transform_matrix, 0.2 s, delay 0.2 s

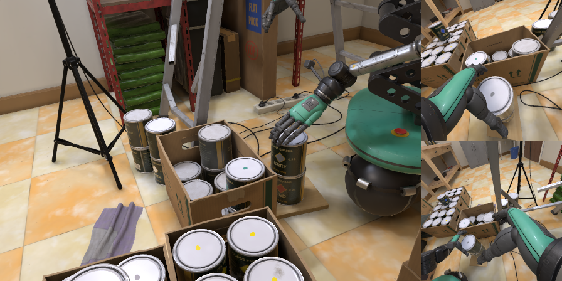R 465 -12 542, -33 68 -65, 93 37 -8, 96, tips 15 -12 123, 21 106 124, 4 106 125, -13 107 122, -28 104 102. L 385 228 270, 29 -18 -94, -54 -84 -1, 96, tips 15 31 112, 21 -125 111, 4 -126 112, -12 -126 109, -29 -121 88. Camera 235 1125 791, 37 -77 -52, -92 -39 -8
right matrix: -0.183 0.926 -0.330 0.465 0.630 0.368 0.684 -0.012 0.754 -0.082 -0.651 0.542; gripper: 0.096; thumb: 0.015 -0.012 0.123; index: 0.021 0.106 0.124; middle: 0.004 0.106 0.125; ring: -0.013 0.107 0.122; little: -0.028 0.104 0.102
left matrix: 0.787 -0.544 0.292 0.385 -0.513 -0.839 -0.181 0.228 0.343 -0.008 -0.939 0.270; gripper: 0.096; thumb: 0.015 0.031 0.112; index: 0.021 -0.125 0.111; middle: 0.004 -0.126 0.112; ring: -0.012 -0.126 0.109; little: -0.029 -0.121 0.088

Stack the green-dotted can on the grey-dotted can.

right matrix: -0.183 0.926 -0.330 0.465 0.631 0.368 0.683 -0.012 0.754 -0.083 -0.652 0.542
left matrix: 0.766 -0.611 0.199 0.434 -0.605 -0.790 -0.099 0.258 0.218 -0.044 -0.975 0.328; thumb: 0.015 0.023 0.116; index: 0.021 -0.119 0.115; middle: 0.004 -0.121 0.115; ring: -0.012 -0.120 0.113; little: -0.028 -0.117 0.092
